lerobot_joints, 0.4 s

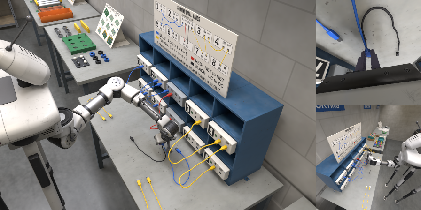R joints -29 102 107 103 -85 -97 -154, 728 -66 65, 7 47 -88, -99 14 -1, 14. Torso joints 606. Base. Camera 176 -976 1173, 39 68 -62, 87 -50 0
{"j1.pos": -28.7, "j2.pos": 101.7, "j3.pos": 106.5, "j4.pos": 102.6, "j5.pos": -85.4, "j6.pos": -97.2, "j7.pos": -154.4, "grip.pos": 12, "t1.pos": 606.3, "forward.pos": 0.0, "left.pos": 0.0, "turn_left.pos": 0.0}

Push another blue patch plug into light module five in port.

{"j1.pos": -30.9, "j2.pos": 103.0, "j3.pos": 106.7, "j4.pos": 105.2, "j5.pos": -85.3, "j6.pos": -95.8, "j7.pos": -152.9, "grip.pos": 0, "t1.pos": 607.7, "forward.pos": 0.1, "left.pos": 0.0, "turn_left.pos": 0.0}
